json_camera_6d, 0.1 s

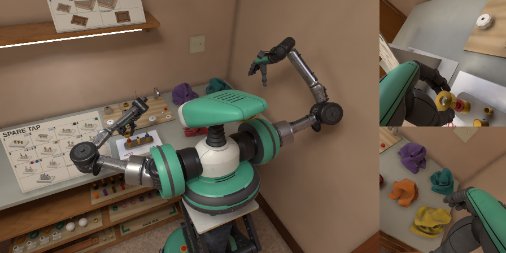R 335 -238 1088, 0 75 66, -39 -60 70, 96, tips 15 -12 123, 21 106 124, 4 106 125, -13 107 122, -28 104 102. L -333 36 1167, -2 79 61, 98 12 -13, 27, tips 15 -24 124, 24 -65 125, 7 -67 126, -10 -43 56, -22 -42 50. Base. Camera 920, 0 -75 -66
{"right": {"position": [0.335, -0.238, 1.088], "rotation": [-0.921, 0.256, -0.293, -0.389, -0.604, 0.695], "gripper": 0.096, "thumb": [0.015, -0.012, 0.123], "index": [0.021, 0.106, 0.124], "middle": [0.004, 0.106, 0.125], "ring": [-0.013, 0.107, 0.122], "little": [-0.028, 0.104, 0.102]}, "left": {"position": [-0.333, 0.036, 1.167], "rotation": [0.173, -0.603, 0.779, 0.985, 0.119, -0.126], "gripper": 0.027, "thumb": [0.015, -0.024, 0.124], "index": [0.024, -0.065, 0.125], "middle": [0.007, -0.067, 0.126], "ring": [-0.010, -0.043, 0.056], "little": [-0.022, -0.042, 0.050]}, "base": [0.000, 0.000, 0.000]}

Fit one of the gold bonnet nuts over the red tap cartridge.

{"right": {"position": [0.335, -0.238, 1.087], "rotation": [-0.921, 0.256, -0.293, -0.389, -0.604, 0.695], "gripper": 0.096, "thumb": [0.015, -0.012, 0.123], "index": [0.021, 0.106, 0.124], "middle": [0.004, 0.106, 0.125], "ring": [-0.013, 0.107, 0.122], "little": [-0.028, 0.104, 0.102]}, "left": {"position": [-0.334, 0.051, 1.180], "rotation": [0.173, -0.602, 0.779, 0.985, 0.119, -0.126], "gripper": 0.013, "thumb": [0.017, -0.054, 0.114], "index": [0.022, -0.050, 0.120], "middle": [0.006, -0.053, 0.119], "ring": [-0.010, -0.043, 0.056], "little": [-0.021, -0.042, 0.050]}, "base": [0.000, 0.000, 0.000]}
